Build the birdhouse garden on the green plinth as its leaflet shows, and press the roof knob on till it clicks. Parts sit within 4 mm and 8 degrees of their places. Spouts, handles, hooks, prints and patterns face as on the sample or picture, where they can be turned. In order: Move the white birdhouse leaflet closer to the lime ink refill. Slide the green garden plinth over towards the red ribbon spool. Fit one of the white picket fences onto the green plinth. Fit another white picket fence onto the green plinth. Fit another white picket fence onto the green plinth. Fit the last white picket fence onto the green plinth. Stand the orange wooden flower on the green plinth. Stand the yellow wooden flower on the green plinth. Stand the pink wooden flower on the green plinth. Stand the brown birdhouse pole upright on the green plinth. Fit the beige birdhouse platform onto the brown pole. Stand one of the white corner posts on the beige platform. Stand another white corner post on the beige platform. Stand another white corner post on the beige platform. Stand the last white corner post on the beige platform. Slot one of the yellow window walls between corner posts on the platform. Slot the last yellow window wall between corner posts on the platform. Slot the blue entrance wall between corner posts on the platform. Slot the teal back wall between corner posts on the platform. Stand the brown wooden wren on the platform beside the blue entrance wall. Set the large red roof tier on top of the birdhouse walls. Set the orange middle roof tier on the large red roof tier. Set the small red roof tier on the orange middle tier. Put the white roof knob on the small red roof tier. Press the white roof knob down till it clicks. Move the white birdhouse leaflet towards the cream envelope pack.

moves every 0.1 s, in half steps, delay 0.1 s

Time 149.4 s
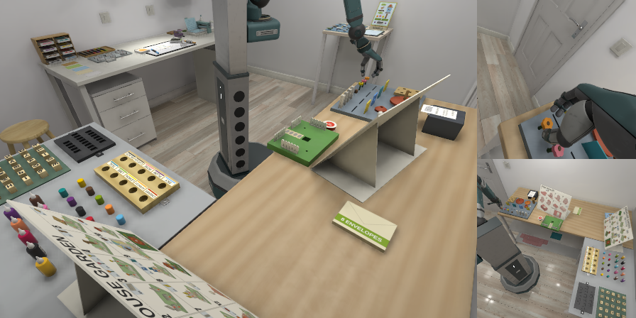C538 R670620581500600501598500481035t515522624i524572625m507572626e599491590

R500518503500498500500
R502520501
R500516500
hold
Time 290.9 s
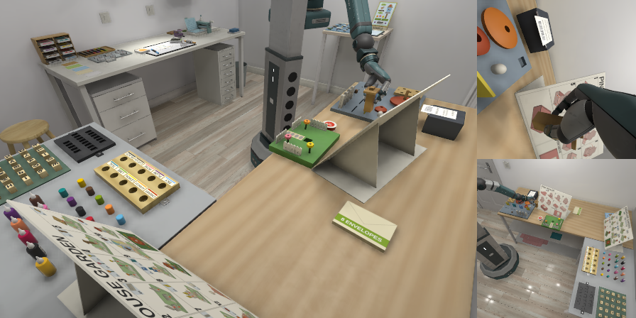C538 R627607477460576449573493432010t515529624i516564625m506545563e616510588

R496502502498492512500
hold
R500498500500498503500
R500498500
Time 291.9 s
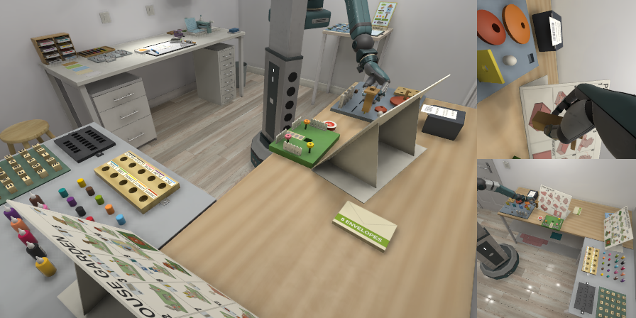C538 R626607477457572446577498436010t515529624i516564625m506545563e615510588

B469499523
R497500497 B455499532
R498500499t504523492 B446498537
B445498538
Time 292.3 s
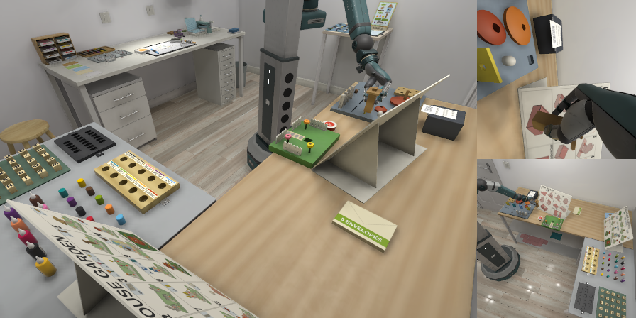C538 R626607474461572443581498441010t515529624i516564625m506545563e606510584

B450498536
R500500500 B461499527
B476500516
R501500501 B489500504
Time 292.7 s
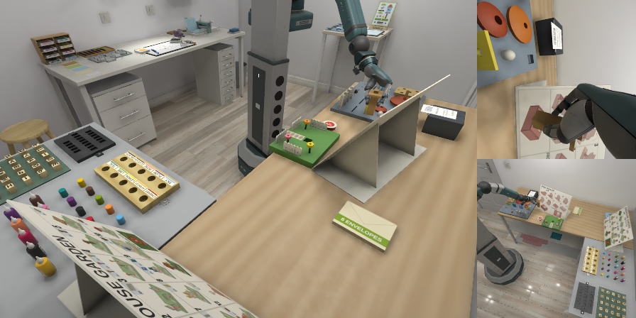C538 R627607471466572440586498449010t517529624i516564625m506545563e598510578

B488500491
B474500477
R492500497 B458501465
B448502457
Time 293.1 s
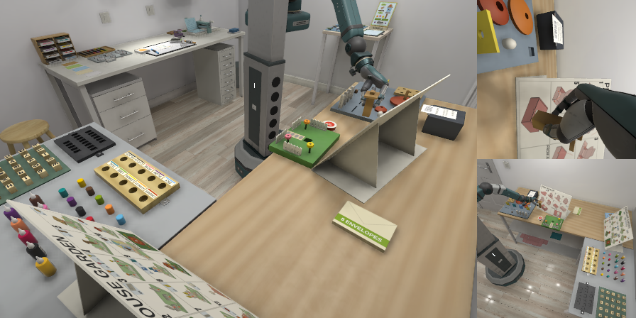C538 R614607465464572441584498446010t517529624i516564625m506545563e585510571

R497500500 B445502455
R503498503 B448502459
Rt501523492i503478491 B458501467
B473501478
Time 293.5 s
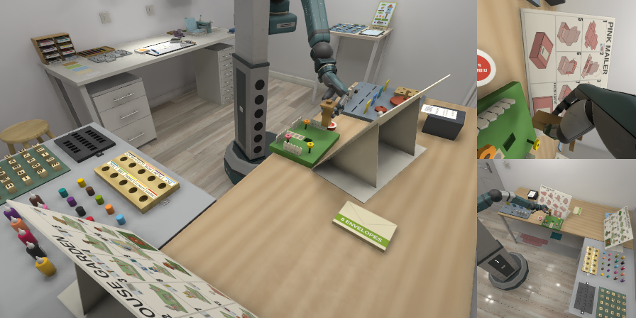C538 R569607448457572446577498436010t517529624i516564625m506545563e556510558

R506498502 B489500491
R508498503
hold
hold
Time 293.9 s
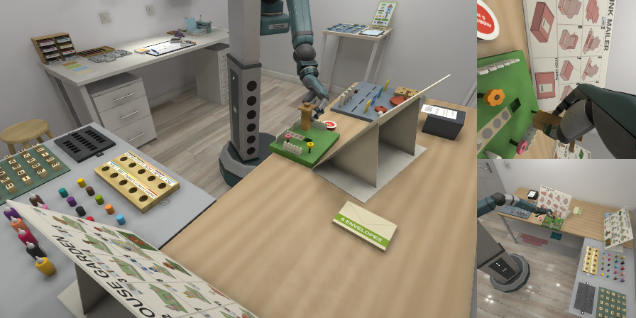C538 R561607446455572447575498434010t517529624i515564625m506545563e552510557

hold
hold
R502502501
R506512505498500499500
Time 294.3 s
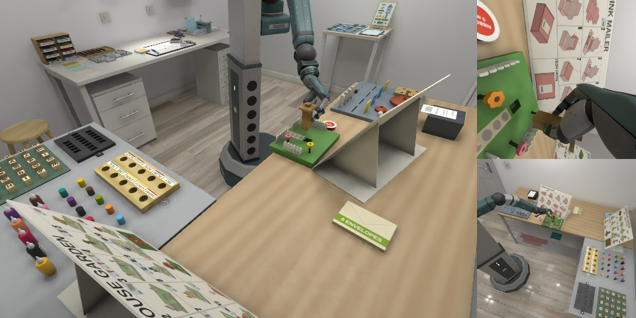C538 R561607446455572447575498434010t517529624i515564625m506545563e553510557

R514524511496498499500
R520536513t500523492
R520540513496498499500
R513536510
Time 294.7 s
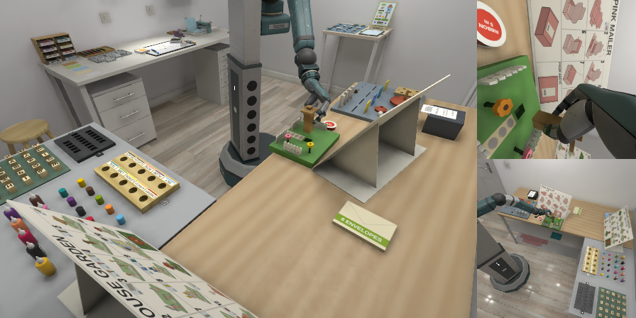C538 R564613448457571445576496435010t516529624i515564625m506545563e554514556

R506524505
R504514501500500500500
R504506501
R502502501
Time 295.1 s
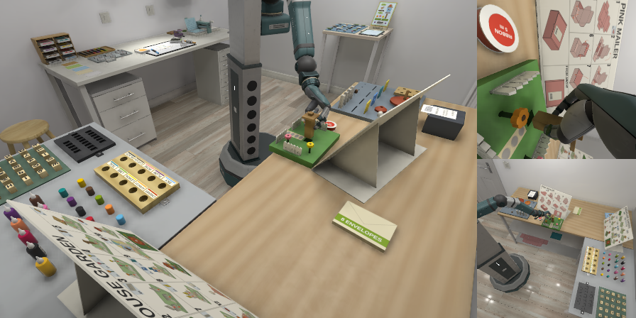C538 R565618449457571444576495436010t516529624i515564625m506545563e555516556

hold
hold
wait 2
R500508497502498504500
R498514496505496507500
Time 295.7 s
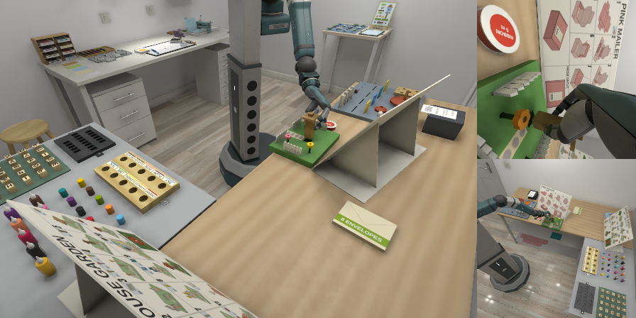C538 R565618449457571444576495436010t516529624i515564625m506545563e555517556

R498516499
R498510499
R500508500
R500510500
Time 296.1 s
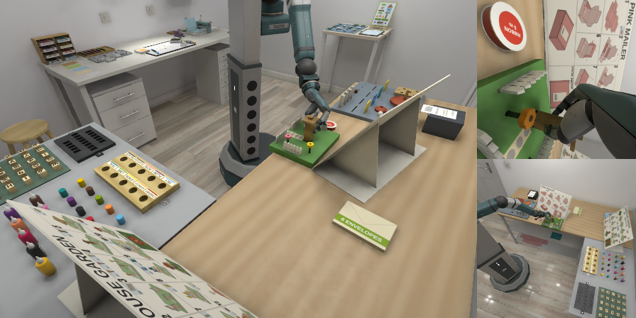C538 R565621448456571445577499437010t516529624i515564625m506545563e555520555

R502510501
R502510501
R502510501
R502510501
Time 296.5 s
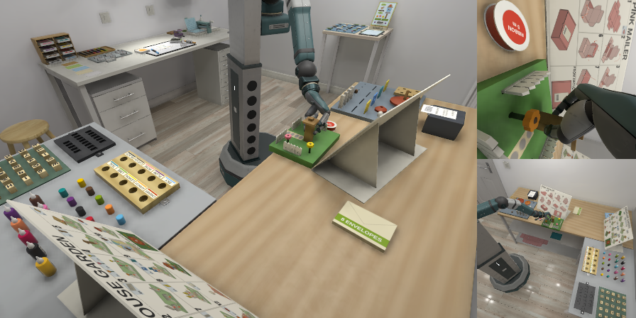C538 R565623448456571445578499437010t515530624i515564625m506545563e555521555

R502508501
hold
hold
hold
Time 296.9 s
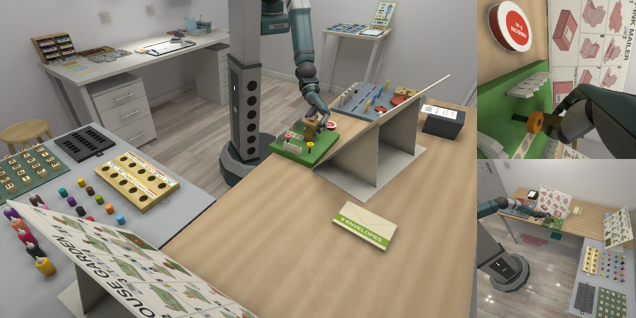C538 R565624449456571445578498437011t514529624i515565625m506545563e555522555

hold
Rt501512497i502488497
Rt501500500i500499500
Rt500498500i500502500
Rt500496500i500504500
Rt500491500i500508500m500500502
R500500500499500502500t501492500i500508500m500499507
Rt501495500i500505500m500498508
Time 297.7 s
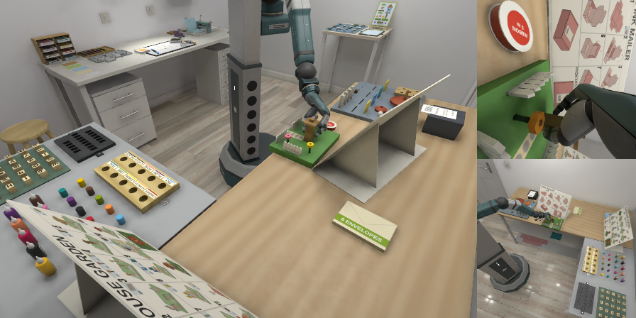C538 R565624448456571444578499437022t514521624i515572625m506545565e555522555

Ri500501500m500499507
R500500500500500500500m500500505
hold
hold
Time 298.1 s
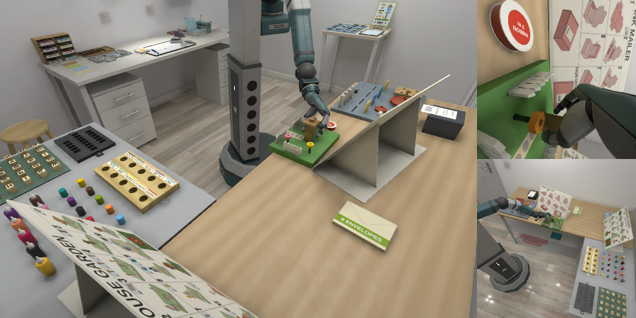C538 R565624448456571444578499437024t515520624i515574625m506543574e555522555

hold
Rm500500501
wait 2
R511490511500498500500
R523480523501498498500
R529470528504500495500
R526466525507502491500
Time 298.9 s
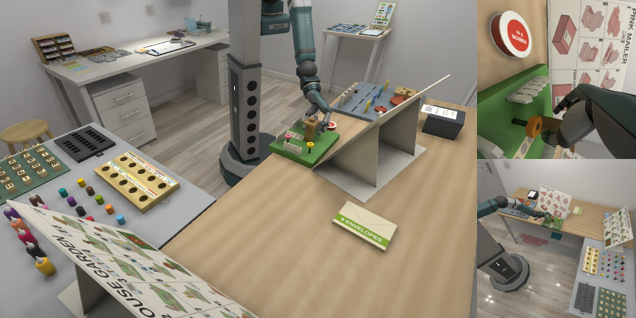C538 R568622452458571444578498438024t515520624i515574625m506543574e557516556

R515462514514510485500
R502458501520518480500
R492456494523522480500
R492458491523524480500
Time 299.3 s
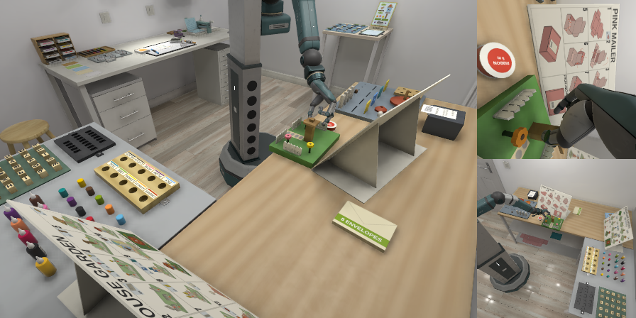C538 R571614454462581456572497431024t515520624i515574625m506543574e556508558

R493462492522524479500
R493464489522526479500
R490472487519528479500
R488482486514528478500
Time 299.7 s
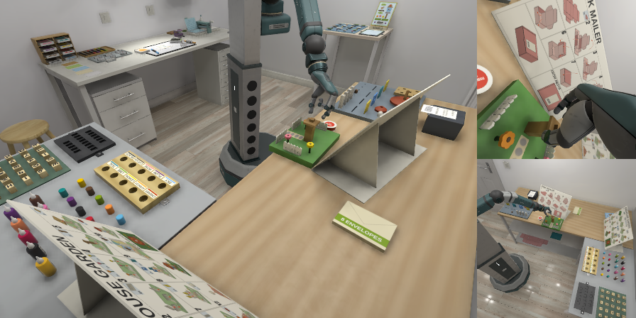C538 R570606453469592477558499419024t515520624i515574625m506543574e555507558

R487494485512530479500
R485498483509530479500
R485500483509530479500
R485502483507530478500
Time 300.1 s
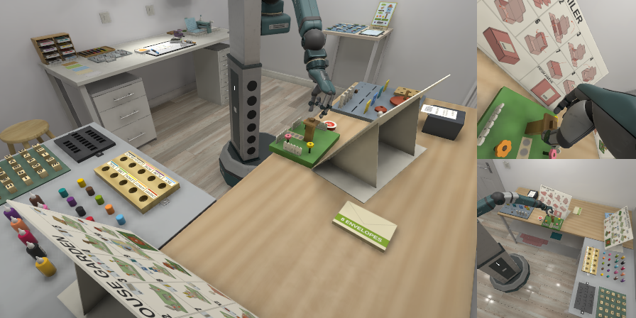C538 R567605450481598490539498408024t515520624i515574625m506543574e553511557

R484502482507532478500
R482504484506530479500
R485502486505526484500
R490502490504520488500
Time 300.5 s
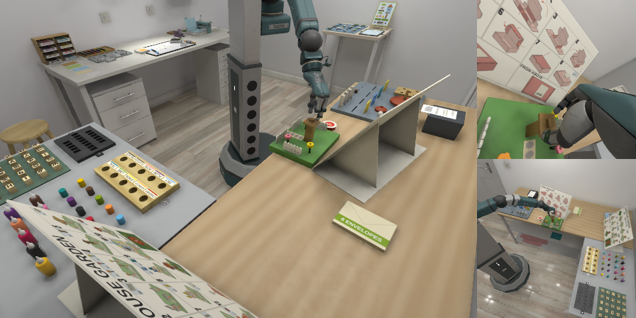C538 R564606447495600498517499401024t515520624i515574625m506543574e551517555

R495500493503512492500
R497500498501506496500
hold
R497500500
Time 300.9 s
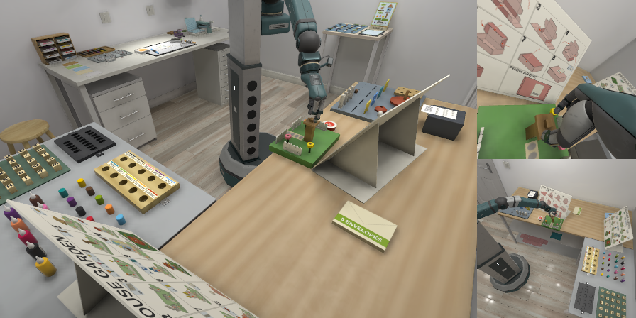C538 R564606446500600501509501400024t515520624i515574625m506543574e550519555

hold
hold
hold
Rt500505500i500495500
hold
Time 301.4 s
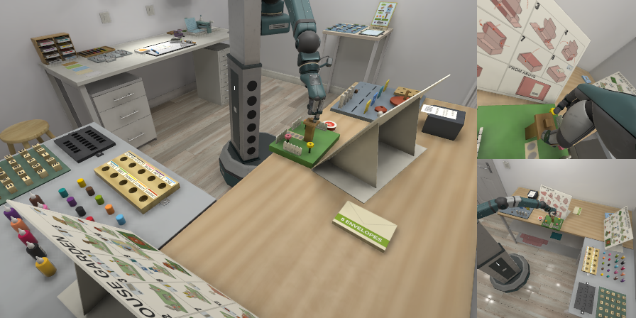C538 R563606446500600500509500400023t515521624i515573625m506543574e550519555

Rt500505500i500495500
Rt500503499i500496499
Rt501514496i502485496m500500498
Rt501505499i501494499m500500499
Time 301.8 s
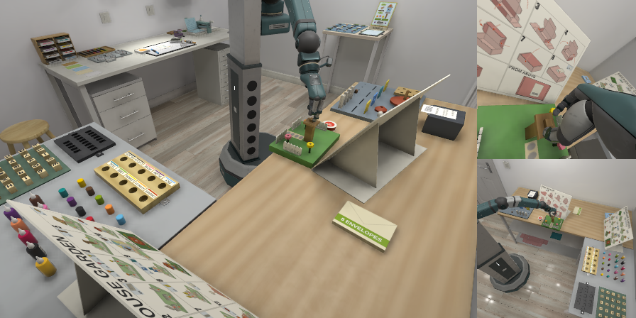C538 R563606446500600500509500400011t515528623i515565624m506543574e550519555

Rt501513497i502487497m500500498
Rt499493502i499507502m500500501
R500504500t499493502
R501512498i498510502
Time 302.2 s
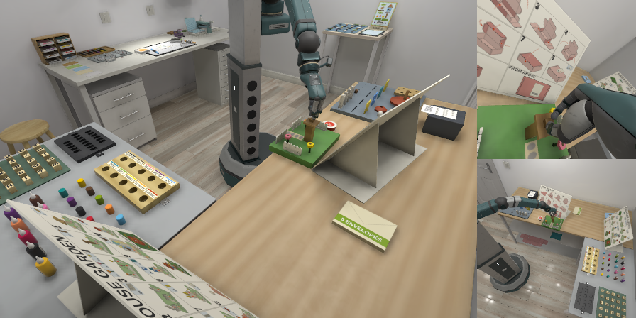C538 R563606446500600500509500400008t515530623i516563624m507543574e550519555

R501518498
R500520500
R498518499
R497520500
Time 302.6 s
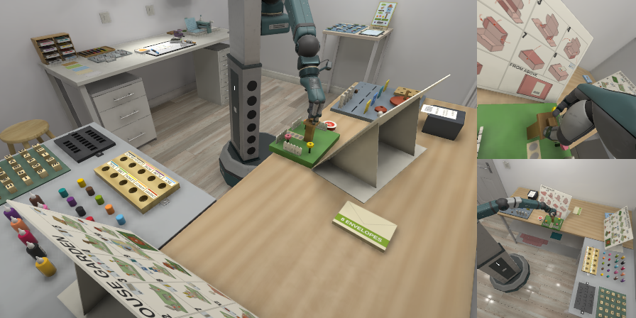C538 R563609445500600500509500400014t515526624i515567625m507543574e550522555

R500526500
R500526500i500501501
R499524502
R499532502t501501500
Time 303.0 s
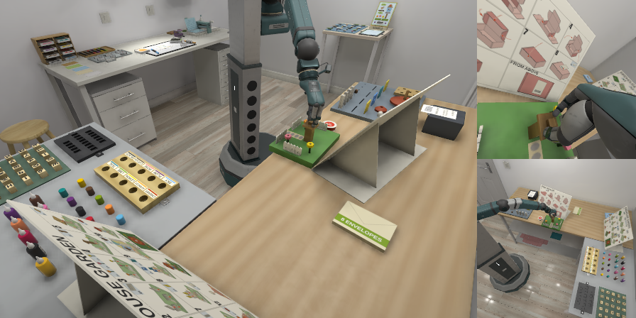C538 R563611445500600500509500400014t515526624i515566625m507543574e550525554

R500536503
hold
R500532503i500503501
R499522504
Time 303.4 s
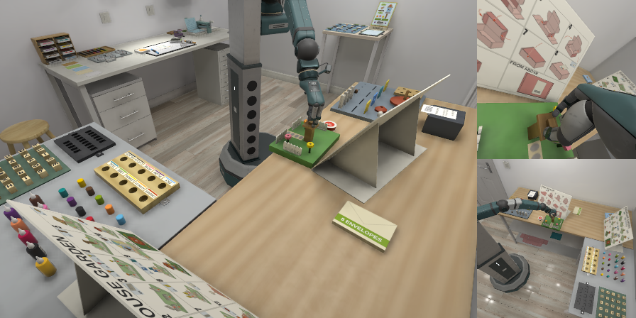C538 R563611445500600499509499400014t515526624i515566625m507543574e550525554

R499512504
R499504502t501501501i500503500
R499500502
R499500502
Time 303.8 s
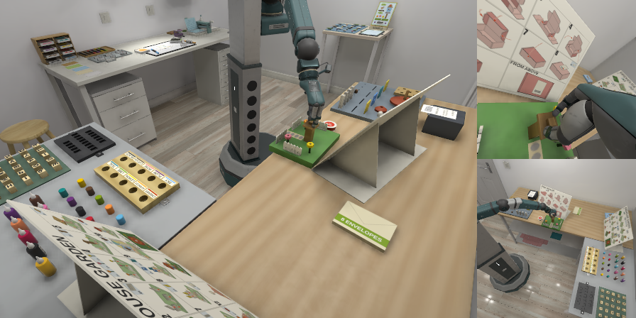C538 R563611445500600500509500400014t515527625i515568626m507543574e550524555

Ri499500500
Ri500499500
Rt500499500
Ri500499500
hold
R500494500
R500482500
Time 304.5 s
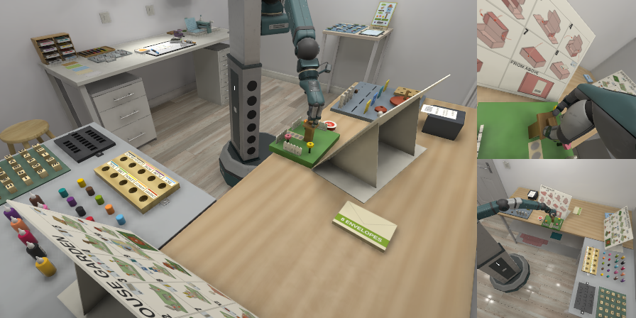C538 R563611445500600500509500400014t515527625i515568626m507543574e550523555

R500476500
R499476502
R500482500
hold
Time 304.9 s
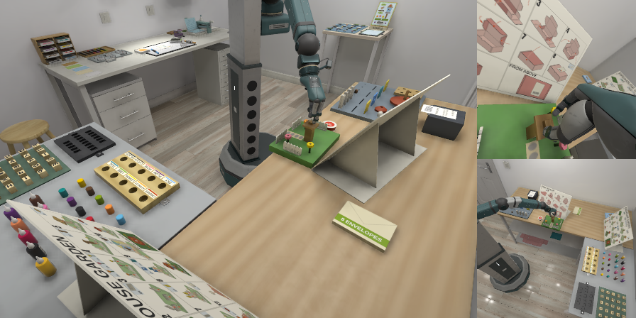C538 R563606445500600500509500400014t515526625i515568626m507543574e550519555

hold
hold
Rt500498500i500503500m500500501
Rt499484501i500519499m499502508
Rt499461497i500542493m497526534
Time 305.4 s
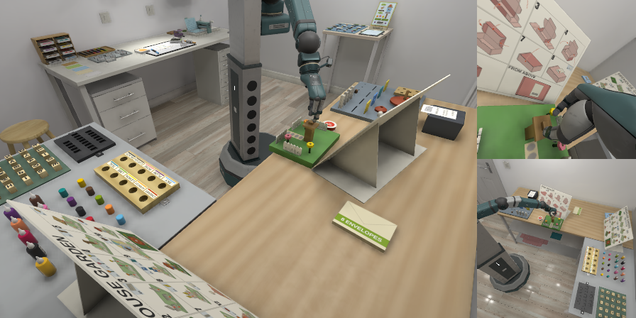C538 R563606445500600500509500400020t515523625i515573626m506544576e550519555

Rt500447487i501552485m496565539
Rt500453482i503542483m497580524
Rt499472484i506524486m500560502
Rt500489491i505510493m502528493
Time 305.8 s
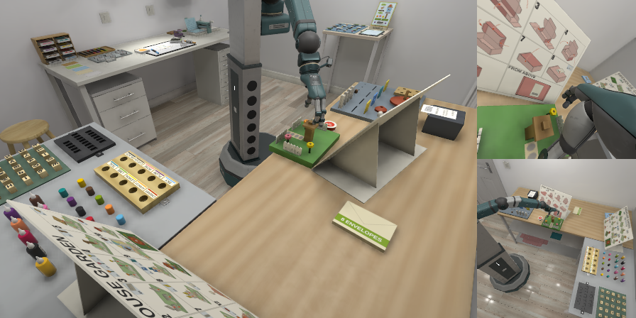C538 R563606445500600500509500400096t515467611i518626610m503619613e550519555

Rt501496495m501512494
Rm501506497
R508496506500498500500t500504503i500495504m500498503
R525490517500492503500m500496504
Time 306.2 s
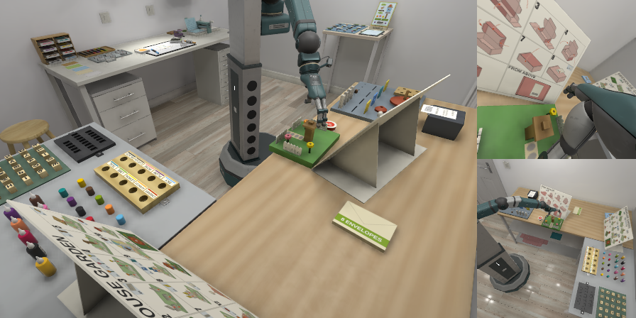C538 R564606446500600500509500400096t515464607i521629608m504629609e550519555

R545484533498484506500t500504504i500495504m500496504
R564484545498478509500t500503503i500496504m500496504
R573486552498476509500t500503503i501496504m500496504
R573494552498476509500t500503502i500496503m500496503
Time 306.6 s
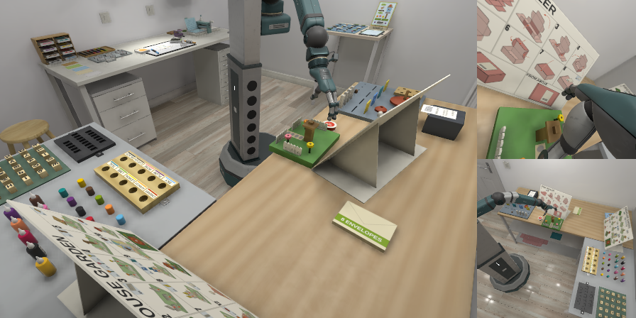C538 R576603454494600498523500403096t515469612i521623613m504623615e556507558

R561500545499480507500t500503502i500497502
R545504533501484506500t500503502
R528504522500490503500t500501500i500498501m500499500
Rt500508504i500492504m500495502
